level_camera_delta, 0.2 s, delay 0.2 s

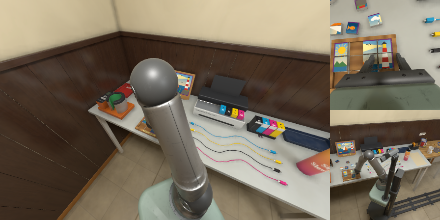R -5 633 477, 25 82 52, 90 0 -43, 63. Base. Head -21 45. Camera 678, 0 71 71, 100 0 0

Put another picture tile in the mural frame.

R520468575499489500500 B500500500
